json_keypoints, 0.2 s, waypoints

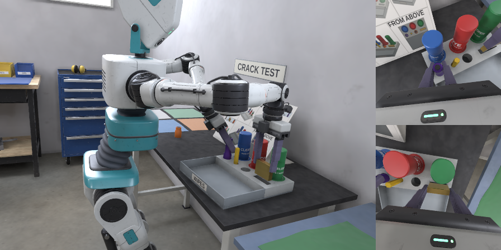R 451 -360 102, 0 -1 -100, 15 -99 1, 70. L 432 -156 88, 56 -10 -82, -18 -98 0, 25. Base. Camera -148 -1114 489, 35 89 -28, 94 -35 8
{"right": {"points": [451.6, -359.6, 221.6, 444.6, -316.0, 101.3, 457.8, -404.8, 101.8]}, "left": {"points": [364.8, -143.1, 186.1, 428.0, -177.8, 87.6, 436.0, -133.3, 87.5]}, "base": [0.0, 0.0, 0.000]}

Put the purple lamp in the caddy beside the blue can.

{"right": {"points": [451.2, -359.4, 223.7, 444.8, -318.8, 103.4, 457.0, -401.6, 104.0]}, "left": {"points": [364.7, -143.1, 181.1, 428.5, -175.0, 82.6, 435.5, -136.0, 82.5]}, "base": [-0.2, 0.0, 0.000]}
